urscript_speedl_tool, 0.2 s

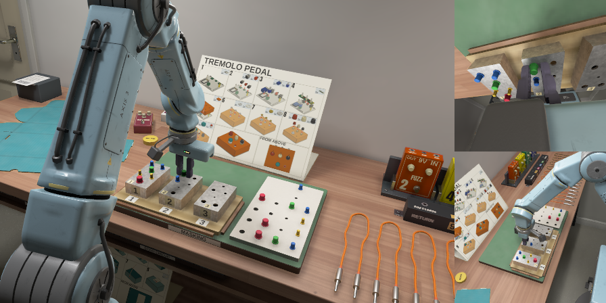R -81 503 823, -1 100 1, 92 1 -40, 16. Base. Camera 1441, 3 47 88, 100 -6 0

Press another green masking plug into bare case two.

speedl(in_tool([-0.001, -0.010, -0.065, 0.00, 0.00, 0.00]), a=5)
rq_move(198)
set_base([0.000, 0.000, 0.00])
